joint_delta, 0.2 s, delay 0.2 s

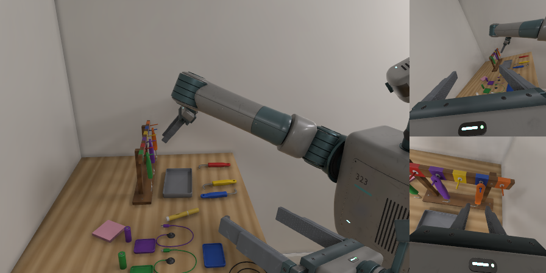R joints 115 34 92 98 109 87 -114, 361 -838 958, 60 -23 -76, -36 -93 0, 46. L joints 54 34 -21 133 -90 57 -12, 490 22 1172, 21 -97 -7, -94 -19 -29, 128. Torso joints 594. Base. Camera 744 345 1495, -40 -83 -40, -90 43 1

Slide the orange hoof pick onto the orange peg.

R496497506494506492507500 L500500500500500500500500 B500500500
